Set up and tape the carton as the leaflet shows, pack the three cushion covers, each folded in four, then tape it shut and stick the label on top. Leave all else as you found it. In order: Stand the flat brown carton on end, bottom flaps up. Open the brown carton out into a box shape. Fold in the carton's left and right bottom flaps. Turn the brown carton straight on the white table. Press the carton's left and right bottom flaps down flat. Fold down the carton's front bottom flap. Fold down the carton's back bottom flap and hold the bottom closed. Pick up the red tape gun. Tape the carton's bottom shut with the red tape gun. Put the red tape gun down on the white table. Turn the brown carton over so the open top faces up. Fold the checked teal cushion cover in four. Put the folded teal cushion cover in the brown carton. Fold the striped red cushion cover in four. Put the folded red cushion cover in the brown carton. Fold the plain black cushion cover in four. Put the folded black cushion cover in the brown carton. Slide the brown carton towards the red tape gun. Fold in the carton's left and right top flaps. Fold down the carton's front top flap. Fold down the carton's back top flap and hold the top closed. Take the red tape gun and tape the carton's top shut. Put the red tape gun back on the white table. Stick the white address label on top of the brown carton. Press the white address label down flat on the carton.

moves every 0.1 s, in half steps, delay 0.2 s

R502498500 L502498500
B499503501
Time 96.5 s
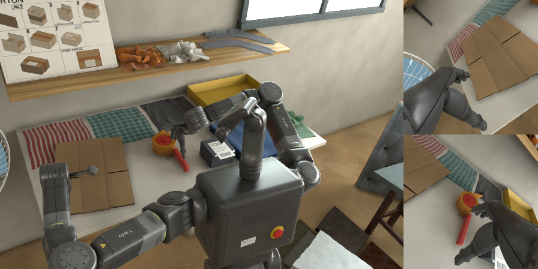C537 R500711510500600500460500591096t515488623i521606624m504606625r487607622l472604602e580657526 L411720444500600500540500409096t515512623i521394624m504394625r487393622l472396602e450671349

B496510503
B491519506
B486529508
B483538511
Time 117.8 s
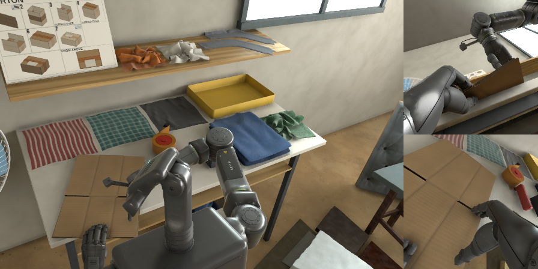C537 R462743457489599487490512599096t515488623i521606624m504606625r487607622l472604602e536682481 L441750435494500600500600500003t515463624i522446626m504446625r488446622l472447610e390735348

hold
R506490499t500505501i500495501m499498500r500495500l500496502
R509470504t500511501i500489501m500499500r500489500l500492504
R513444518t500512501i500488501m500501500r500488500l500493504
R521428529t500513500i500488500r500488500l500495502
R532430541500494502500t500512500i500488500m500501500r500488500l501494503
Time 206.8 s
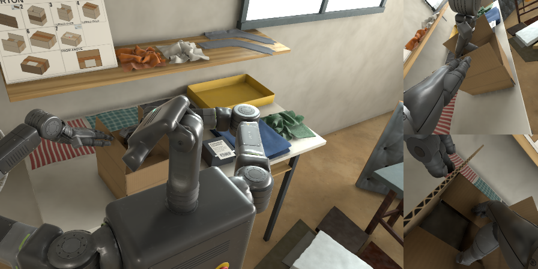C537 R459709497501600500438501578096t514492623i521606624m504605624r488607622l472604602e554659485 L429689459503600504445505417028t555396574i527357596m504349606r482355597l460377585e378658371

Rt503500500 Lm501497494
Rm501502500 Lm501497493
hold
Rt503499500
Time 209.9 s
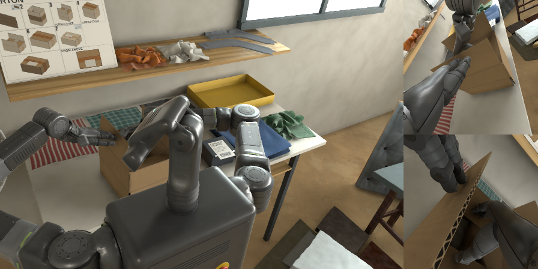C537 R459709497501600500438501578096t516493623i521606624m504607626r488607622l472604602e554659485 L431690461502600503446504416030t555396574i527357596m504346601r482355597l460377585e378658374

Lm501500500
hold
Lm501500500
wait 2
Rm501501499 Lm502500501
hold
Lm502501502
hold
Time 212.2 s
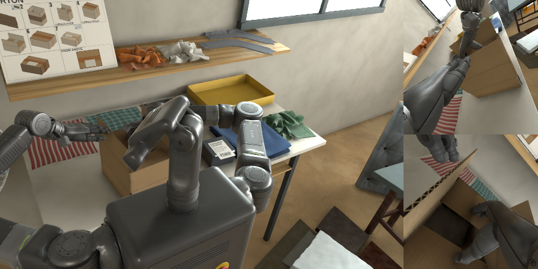C537 R461705499500600500437500578096t517492623i521606624m505606626r488607622l472604602e556656485 L424688465514598516440521423030t555396574i527357596m505347602r482355597l460377585e377663369

R507488505 L509498525514506489500
R507488505t499498501 L516498523509504494500
R507490503t499496500 L522500520
R504492501m499500500 L526500518
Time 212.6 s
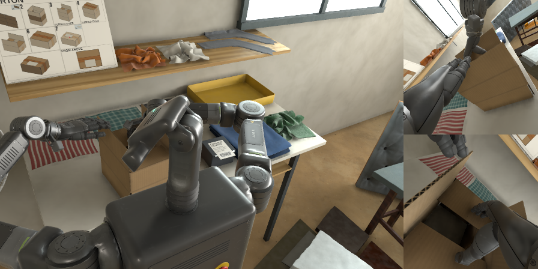C537 R462703500500600500437500578096t516492623i521606624m504608625r488607622l472604602e557655485 L425688470522594525438534429030t555396574i527357596m505347602r482355597l460377585e378668370

R504494501 L525500516
Rt500498499m500499500 L518498511
L509498503
Rm500498501
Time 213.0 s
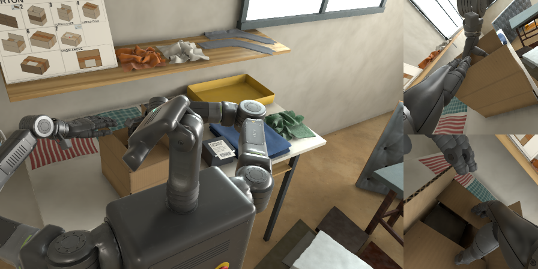C537 R463701500500600500437500578096t515488623i521606624m503608625r488607622l472604602e558654485 L430688475523594526438534430030t555396574i527357596m505347602r482355597l460377585e380669375

Rt500501501
Rt500501501m500498501
hold
hold
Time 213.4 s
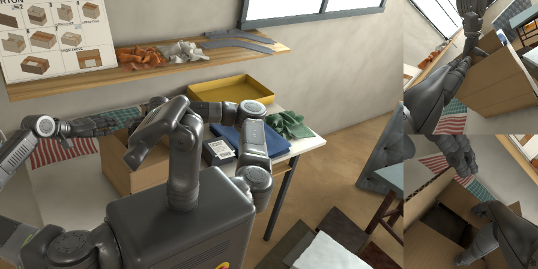C537 R463701500500600500437500578096t515488623i521606624m504607625r488607622l472604602e558654485 L430688475523594526438534430030t555396574i527357596m505347602r482355597l460377585e380669375

L500498498
Rm500498500
hold
Rt499500499m501498500
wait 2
Rt500502501
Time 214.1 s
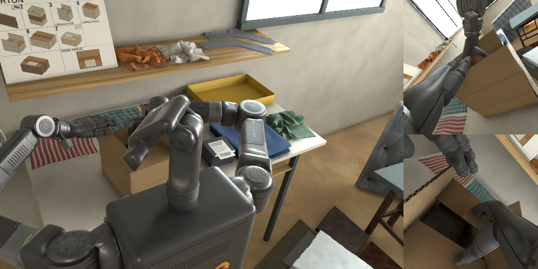C537 R463701500500600500437500578096t515488623i521606624m504606625r488607622l472604602e558654485 L430688475523594526438534430030t555396574i527357596m505347602r482355597l460377585e380669375

Rt501503501
Rt501504502
Rt501504501
Rm500499501
Rt501504501
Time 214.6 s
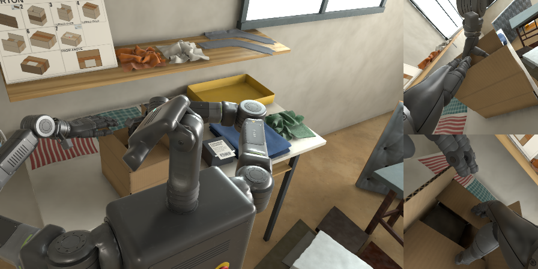C537 R463701500500600500437500578096t515490623i521606624m504606625r488607622l472604602e558654485 L430688475523594526438534430030t555396574i527357596m505347602r482355597l460377585e380669375

Rt501503500
Rt500501500m499499500
Rt500501500
hold
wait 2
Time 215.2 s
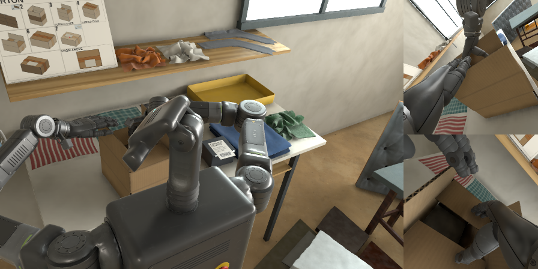C537 R463701500500600500437501578096t515491623i521606624m504606626r488607622l472604602e558654485 L430688475523594526438534430030t555396574i527357596m505347602r482355597l460377585e380669375

Rm500501500
Rt501501500
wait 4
Rm500501499
hold
hold
Rm500501500 L500504498
L499512496
L502516498
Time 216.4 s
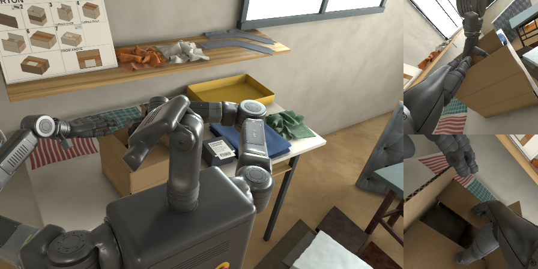C537 R463701500501600500437501578096t516491623i521606624m504606625r488607622l472604602e558654485 L430688475523594526438534430030t555396574i527357596m505347602r482355597l460377585e380669375

L504514501
L509510504
L514508508
L516504509
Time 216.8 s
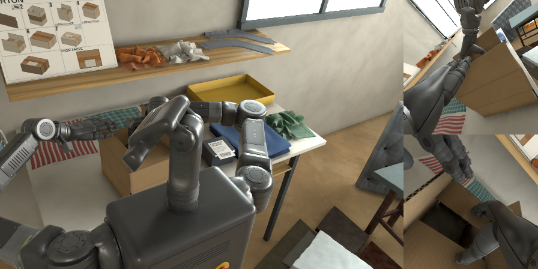C537 R463701500501600500437500578096t516491623i521606624m504606625r488607622l472604602e558654485 L430692475523594526438534430030t555396574i527357596m505347602r482355597l460377585e380671375

L514504510
Rm500501501 L514502510
L516502509e504494513
L516502509
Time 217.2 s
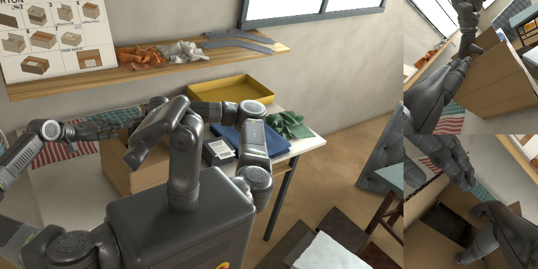C537 R463701500500600500437500578096t516491623i521606624m504606625r488607622l472604602e558654485 L433693477523594526438534430030t555396574i527357596m505347602r482355597l460377585e382671378

L516504509
L516506507498500500500
L514504508496500503500
L514506508493500505500t499500500
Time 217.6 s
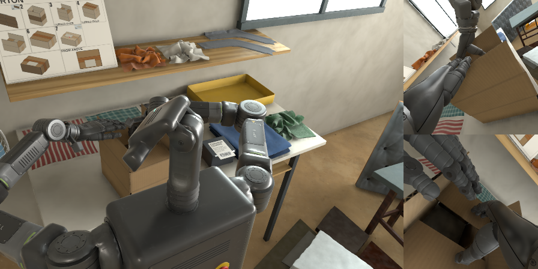C537 R463701500500600500437500578096t516491623i521606624m504607626r488607622l472604602e558654485 L436694479523594526438534430030t555396574i527357596m505347602r482355597l460377585e382671380

L516508507491500508500
Rm500500499 L511508506
Lt501501502
Lt500501502
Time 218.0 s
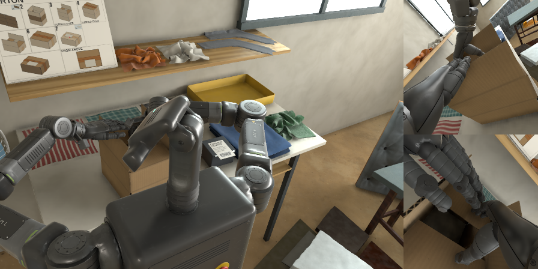C537 R463701500500600500437500578096t516491623i521606624m504607626r488607622l472604602e558654485 L439695481520596521437529428029t555396573i527357596m505347602r482355597l460377585e384669384

Lt500501502
Lt499501503
L500506498499500504500
hold
Lt500501503
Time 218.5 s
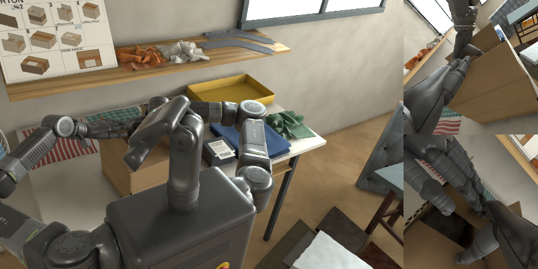C537 R463701500501600500437501578096t515491623i521606624m504607625r488607622l472604602e558655485 L439695481520596521437529428029t556396573i527357596m505347602r482355597l460377585e385669384

hold
Rm500499501
Lt497501503
Lt499501503
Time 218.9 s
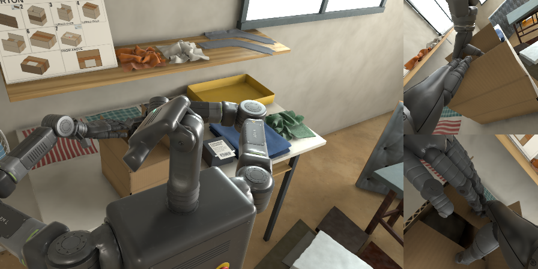C537 R463701500500600500437500578096t515491623i521606624m504607625r488607622l472604602e558655485 L439695481520596521436529428030t558397574i527357596m505347602r482355597l460377585e385669384

Lt498501503
hold
hold
Rm501499500
hold
hold
Lt498501503
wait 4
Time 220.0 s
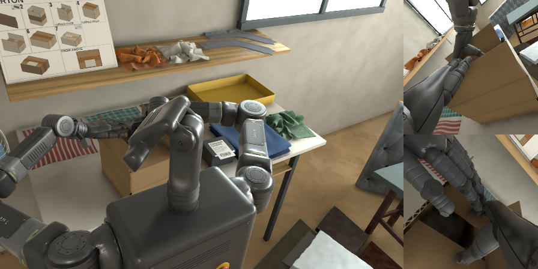C537 R463701500500600500437500578096t515491623i521606624m504606625r488607622l472604602e558655485 L439695481520596521436529428030t556396575i527357596m505347602r482355597l460377585e385669384

L500508498
hold
Rm499500500
hold
hold
Lt498500502
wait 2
Lt496500503
Lt499501503
Rm500499500 Lt497501503
Lt497501503
Lt498501503
Lt499501502
Lt499501502
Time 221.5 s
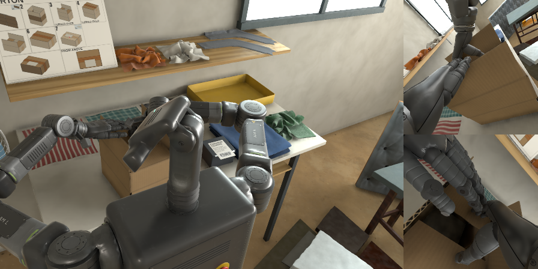C537 R463701500500600500438500578096t516491623i521606624m504606625r488607622l472604602e558655485 L439695481520596521436529428030t556396574i527357596m505347602r482355597l460377585e385669384

Rm501500500 Lt499501502
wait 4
Lt500501502
hold
hold
hold
Rm499500500
Lt498501502
L497502494
L490494490
L485484484500500502500t498500503
L481474483504500499500t501501502
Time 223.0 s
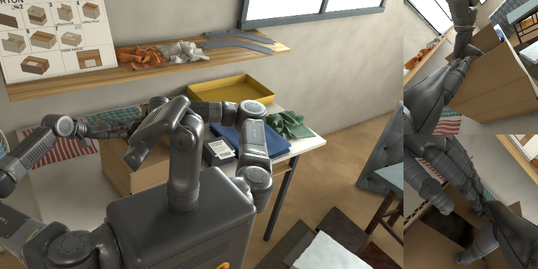C537 R463701500500600500437500578096t516491623i521606624m504606625r488607622l472604602e558655485 L438694480519596521436528428030t555396575i527357596m505347602r482355597l460377585e384668384

L483478487509500492500t501500500
Rm500501500 L490494492516500485500t501499498
L497504496519500482500
L498506498521502482500
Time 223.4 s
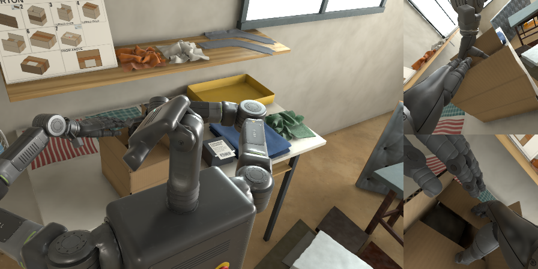C537 R463701500500600500437500578096t516491623i521606624m504606625r488607622l472604602e558654485 L435691478525593527438536430030t555397576i527357596m505347602r482355597l460377585e382671379

L498506500521502482500t501500499
L498508500521500482500
L500508500519500482500t500500499
L500510500519502482500e513548483
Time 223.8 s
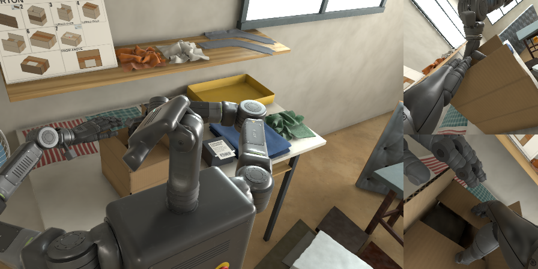C537 R463701500500600500437500578096t516491623i521606624m504606625r488607622l472604602e558654485 L435692479537584540444554438030t556396574i527357596m505347602r482355597l460377585e382681373

L500510502521502482500e518552487
Rm500501501 L500512502521502480500
Rt500501500 L500514502519502480500
L501514504519500482500
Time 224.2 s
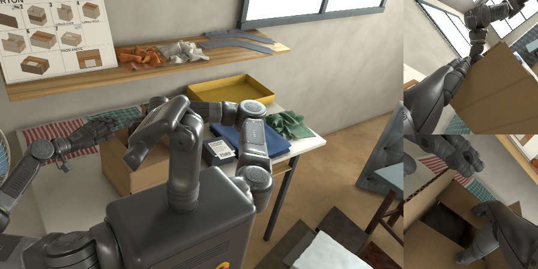C537 R463701500500600500437500578096t516491623i521606624m504606625r488607622l472604602e558654485 L435694480548571551452570448030t555396574i527357596m505347602r482355597l460377585e386692370

L505514503521500482500
L505516505521502482500
Rm501501499 L505514505518502485500
L503510504512500488500
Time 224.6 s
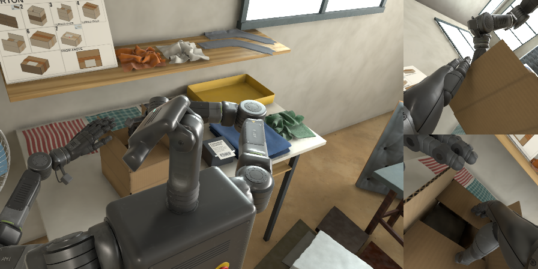C537 R463701500500600500437500578096t516491623i521606624m504606626r488607622l472604602e558654485 L436697481557556560462583460030t556396574i527357596m505347602r482355597l460377585e395705369

L502506500507500493500
L502502498504500497500
hold
hold
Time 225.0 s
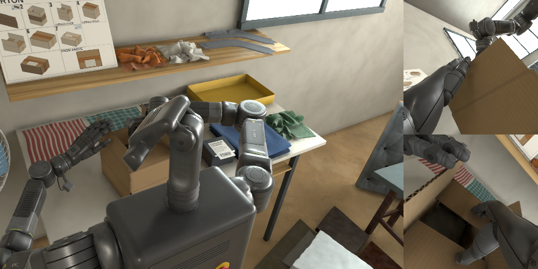C537 R463701500500600500438501578096t516491623i521606624m505607625r488607622l472604602e558654485 L436699482560548563467588465030t556396574i527357596m505347602r482355597l460377585e399710370

Rm499500500
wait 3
L502498500
L502504502
L505512503
L509514504
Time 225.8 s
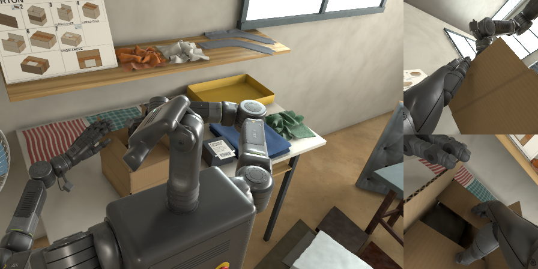C537 R463701500500600500437500578096t516491623i521606624m504607625r488607622l472604602e558654485 L436699482560548564467588465030t556396574i527357596m505347602r482355597l460377585e400711370

R502498500m500499500 L513508506
R504498499 L516504509
R504498501t499501500 L516502511
R504500501 L516500511e502496512
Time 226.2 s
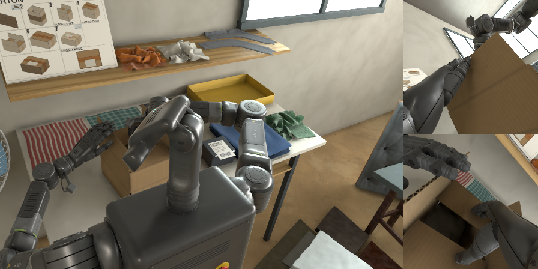C537 R463701500500600500437500578096t516491623i521606624m504607625r488607622l472604602e558654485 L438702484560548563467588465030t556396574i527357596m505347602r482355597l460377585e401712371

R504500501 L516500509i500499500
R504500501 L516502509
R504500501 L516506511i500502503
L516508511i500504505r501501501
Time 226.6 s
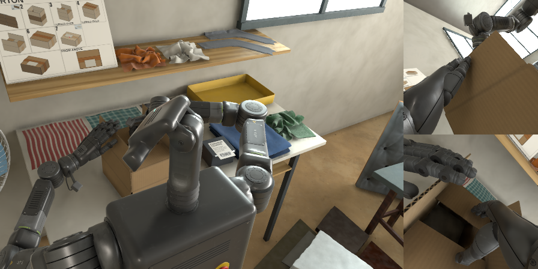C537 R464701501500600500437500578096t515491622i521606624m504606625r488607622l472604602e559655485 L441702486561548564467588465031t556396574i527353593m505347602r482355597l460377585e403712374

R504498501 L516508511i500505506
R504498501 L516510511
R504498501 L516514511i500505506
R504500501 L516516511
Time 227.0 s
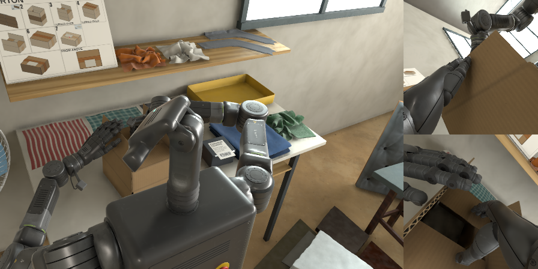C537 R465701501501600500437500578096t515492622i521606624m504606625r488607622l472604602e559655485 L444702488561547564468588466031t556396574i527354594m505347602r482355597l460377585e404712375

R505500503t501500500 L516516509497500505500i500506507
R507500503 L516518509495500505500
R507500503m500500501 L516520509493500507500t502501501i500507508
Li500507508r500502502
